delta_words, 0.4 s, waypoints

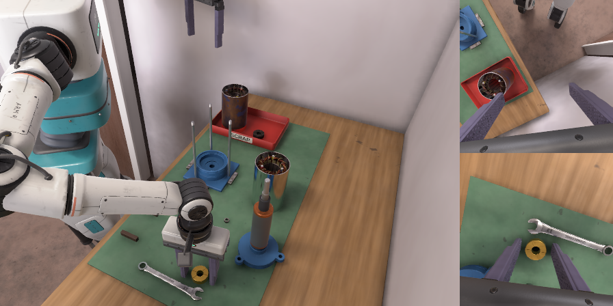R -54 715 399, 0 100 -1, -96 0 27, 58. L -75 435 1097, 0 100 0, -71 0 71, 125. Base. Camera 737, 2 65 76, 100 -2 0

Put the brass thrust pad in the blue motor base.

R right 0 close 29 L right 0 B500500500
